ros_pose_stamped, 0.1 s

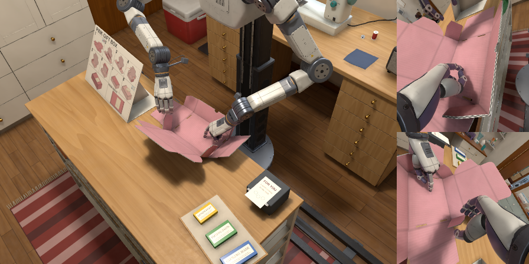R 421 18 963, 2 1 -100, 55 83 2, 47, tips 15 16 124, 21 78 125, 4 78 125, -13 79 122, -28 81 109. L 325 228 853, -3 3 -100, -74 67 4, 0, tips 33 -78 94, 29 -110 121, 5 -40 64, -10 -38 59, -22 -37 55. Base. Camera 955 1000 2092, -36 -53 -77, -77 63 -7
right_pose: {position: {x: 0.4210, y: 0.0176, z: 0.9634}, orientation: {x: 0.288, y: 0.958, z: 0.006, w: 0.010}}
right_gripper: {position: 0.0473}
right_thumb: {thumb_x: 0.0151, thumb_y: 0.0158, thumb_z: 0.1243}
right_index: {index_x: 0.0207, index_y: 0.0779, index_z: 0.1255}
right_middle: {middle_x: 0.0040, middle_y: 0.0782, middle_z: 0.1250}
right_ring: {ring_x: -0.0127, ring_y: 0.0788, ring_z: 0.1219}
right_little: {little_x: -0.0279, little_y: 0.0813, little_z: 0.1094}
left_pose: {position: {x: 0.3248, y: 0.2283, z: 0.8532}, orientation: {x: 0.407, y: -0.913, z: -0.018, w: 0.006}}
left_gripper: {position: 0.0000}
left_thumb: {thumb_x: 0.0330, thumb_y: -0.0780, thumb_z: 0.0942}
left_index: {index_x: 0.0287, index_y: -0.1101, index_z: 0.1213}
left_middle: {middle_x: 0.0055, middle_y: -0.0404, middle_z: 0.0637}
left_ring: {ring_x: -0.0100, ring_y: -0.0377, ring_z: 0.0588}
left_little: {little_x: -0.0221, little_y: -0.0374, little_z: 0.0548}
base: {forward: 0.0000, left: 0.0000, turn_left: 0.000}

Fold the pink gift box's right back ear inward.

right_pose: {position: {x: 0.4251, y: 0.0196, z: 0.9642}, orientation: {x: 0.207, y: 0.978, z: -0.008, w: -0.003}}
right_thumb: {thumb_x: 0.0152, thumb_y: 0.0154, thumb_z: 0.1243}
right_index: {index_x: 0.0207, index_y: 0.0781, index_z: 0.1255}
right_middle: {middle_x: 0.0040, middle_y: 0.0776, middle_z: 0.1250}
right_ring: {ring_x: -0.0127, ring_y: 0.0794, ring_z: 0.1218}
right_little: {little_x: -0.0278, little_y: 0.0811, little_z: 0.1095}
left_pose: {position: {x: 0.3210, y: 0.2281, z: 0.8468}, orientation: {x: 0.403, y: -0.914, z: -0.032, w: 0.014}}
left_thumb: {thumb_x: 0.0329, thumb_y: -0.0774, thumb_z: 0.0945}
left_index: {index_x: 0.0313, index_y: -0.1061, index_z: 0.1225}
left_middle: {middle_x: 0.0055, middle_y: -0.0404, middle_z: 0.0636}
left_ring: {ring_x: -0.0100, ring_y: -0.0378, ring_z: 0.0586}
left_little: {little_x: -0.0221, little_y: -0.0368, little_z: 0.0554}
base: {forward: 0.0001, left: 0.0001, turn_left: 0.000}
